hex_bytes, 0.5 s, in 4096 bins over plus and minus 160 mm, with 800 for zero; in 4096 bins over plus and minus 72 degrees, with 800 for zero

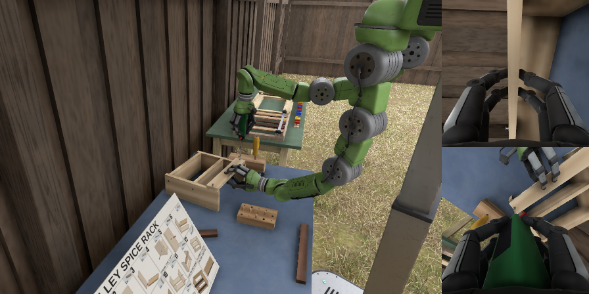R 112 525 1264, -3 100 1, -88 -2 -47, 18, tips 20 -16 144, 18 18 145, -18 18 146, -18 -18 145. L 54 686 1144, -88 0 48, 0 100 0, 8, tips 18 9 145, 18 -15 146, -18 -15 146, -18 9 145. Base. Camera 790, 1 43 90, 100 -3 0

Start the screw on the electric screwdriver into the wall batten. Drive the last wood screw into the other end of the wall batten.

7D67D8845800800800FB5800800800800800800800800800800800800800800800800800800FFF800800800800800800800800800800800800800800800
